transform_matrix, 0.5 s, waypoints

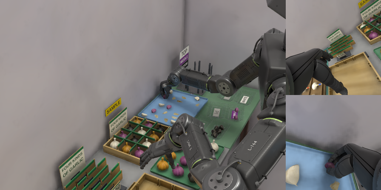R 537 -558 17, 3 -4 -100, 66 -75 4, 13, tips 13 25 105, 20 50 106, 5 51 105, -8 34 55, -18 33 49. L 436 181 198, 0 0 -100, -100 0 0, 81, tips 13 10 103, 18 -89 104, 3 -90 105, -11 -90 102, -24 -88 86. Base. Camera 264 1099 1033, 20 -83 -52, -98 -22 -3
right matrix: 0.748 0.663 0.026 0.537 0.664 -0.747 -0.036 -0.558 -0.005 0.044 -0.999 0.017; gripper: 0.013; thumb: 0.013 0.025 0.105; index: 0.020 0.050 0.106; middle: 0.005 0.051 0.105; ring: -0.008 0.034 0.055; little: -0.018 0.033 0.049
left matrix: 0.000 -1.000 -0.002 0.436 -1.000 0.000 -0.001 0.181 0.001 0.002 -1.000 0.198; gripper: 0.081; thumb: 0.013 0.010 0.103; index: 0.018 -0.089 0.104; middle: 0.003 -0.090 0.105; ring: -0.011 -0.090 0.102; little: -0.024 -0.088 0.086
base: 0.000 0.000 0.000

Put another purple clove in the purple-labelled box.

right matrix: 0.696 0.718 0.025 0.524 0.718 -0.695 -0.033 -0.556 -0.006 0.041 -0.999 0.039; gripper: 0.000; thumb: 0.014 0.031 0.103; index: 0.020 0.047 0.105; middle: 0.006 0.048 0.104; ring: -0.008 0.034 0.052; little: -0.018 0.033 0.047
left matrix: 0.000 -1.000 -0.001 0.437 -1.000 0.000 0.000 0.181 0.000 0.001 -1.000 0.198
